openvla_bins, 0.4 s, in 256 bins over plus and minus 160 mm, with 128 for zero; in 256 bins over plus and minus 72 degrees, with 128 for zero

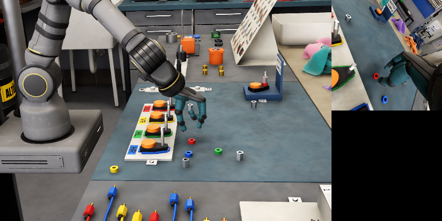R 63 37 1054, 3 93 36, 93 -16 32, 16, tips 13 19 104, 13 60 105, 5 37 62. Base. Camera 469, -4 -93 -37

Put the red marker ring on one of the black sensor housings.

128 139 133 128 128 128 52 128 128 128 128 128 128 128 128 128 128 128 128
